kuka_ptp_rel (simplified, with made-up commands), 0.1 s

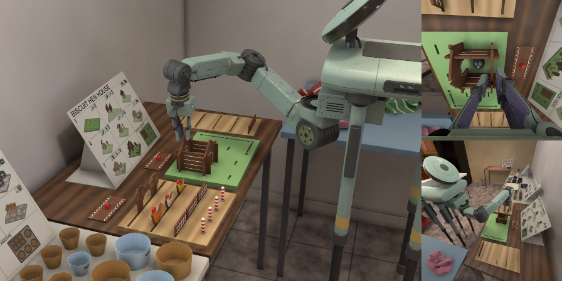R joints 35 113 -77 100 -68 107 -23, 667 118 142, 0 -18 -98, 100 3 -1, 16. Torso joints 555. Base. Camera 57 1610 926, 29 -85 -45, -95 -33 1

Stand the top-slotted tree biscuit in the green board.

PTP_REL {A1 -2.05, A2 1.44, A3 0.44, A4 -2.85, A5 1.03, A6 1.37, A7 -0.16}
GRIP(19.4)
